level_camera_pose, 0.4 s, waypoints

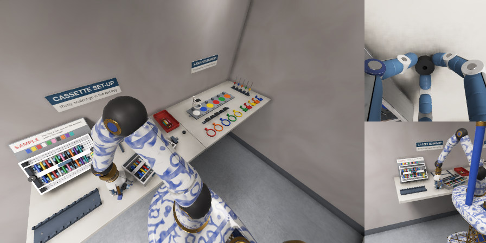R -318 716 216, -1 100 0, -100 -1 -7, 25, tips 0 -21 146, 17 10 147, -19 11 146. Base. Camera 733, 0 71 71, 100 0 0
R420679304499600500400499493025t500500500i500500500m500500500 B500500500

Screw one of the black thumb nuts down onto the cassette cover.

R420679304499600500400499493007t500514493i481489489m519490490
